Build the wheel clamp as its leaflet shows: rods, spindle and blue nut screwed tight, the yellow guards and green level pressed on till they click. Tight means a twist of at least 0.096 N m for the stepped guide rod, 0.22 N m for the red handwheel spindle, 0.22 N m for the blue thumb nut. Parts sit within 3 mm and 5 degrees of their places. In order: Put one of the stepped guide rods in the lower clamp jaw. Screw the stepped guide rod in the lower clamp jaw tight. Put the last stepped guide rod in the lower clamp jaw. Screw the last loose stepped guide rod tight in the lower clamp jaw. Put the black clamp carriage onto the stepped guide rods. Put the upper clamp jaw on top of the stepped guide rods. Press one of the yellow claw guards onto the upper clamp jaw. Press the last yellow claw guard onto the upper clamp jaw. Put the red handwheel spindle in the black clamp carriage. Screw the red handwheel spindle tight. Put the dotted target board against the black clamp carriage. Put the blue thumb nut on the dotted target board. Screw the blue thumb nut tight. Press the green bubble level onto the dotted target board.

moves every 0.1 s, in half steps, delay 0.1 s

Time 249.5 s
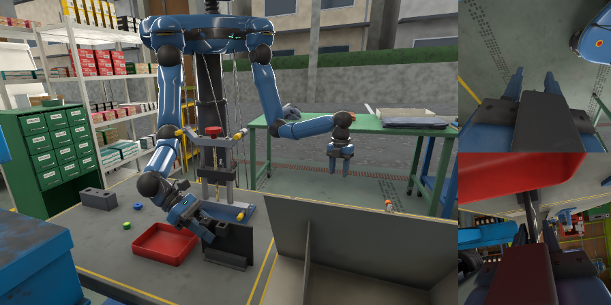C518 R486603391579553468538500593032e437557488 L611609494502600498429503570044e556568552

hold
hold
hold
hold
R499478502
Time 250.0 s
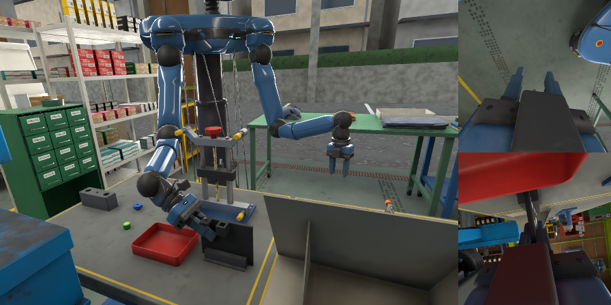C518 R486603391578553468538500592012e437557488 L611609494502600498429503570044e556568552

R499458502
R502454501
R501462503
R499466506
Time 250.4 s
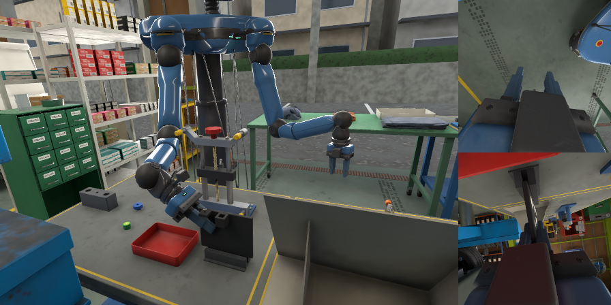C518 R486596391578553468538500593012e437558489 L611609494502600498429503570044e556568552

R493466515
R486466541
R478464566
R473462585
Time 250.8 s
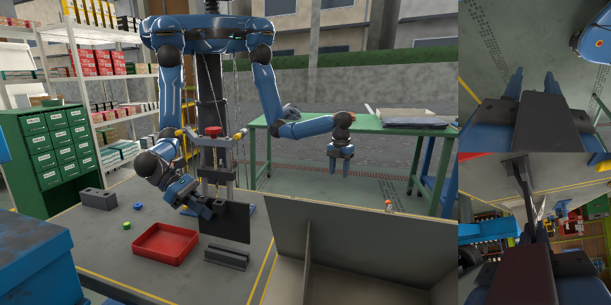C518 R484589397578553468538500593012e436561494 L611609494502600498429503570044e556568552

R473462589
R478470569
R488482542
R496492518
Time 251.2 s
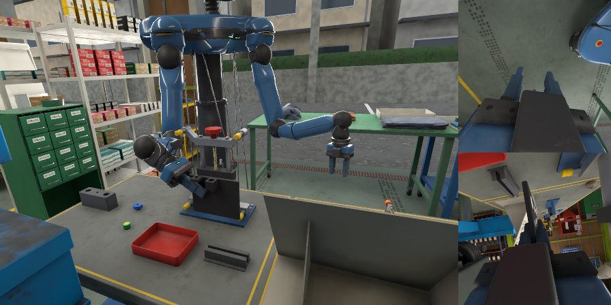C518 R479582414578553468538500592012e434568510 L611608494502600498429503570044e556568552

hold
hold
hold
B499500499
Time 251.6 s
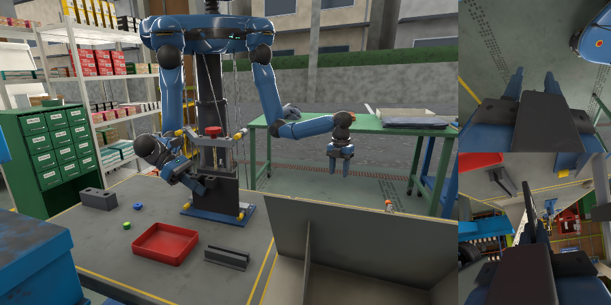C518 R479581415578553468538500593012e434568511 L611609494502600498429503570044e556568552

B494501491
B486503476
B477505460
B469506447
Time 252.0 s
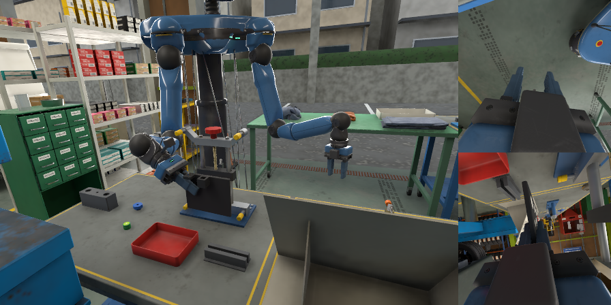C518 R470582418577554464542500591012e432568516 L606609491502600498432503574044e555568552

B464507438
B462508434
B463508436
B467507442
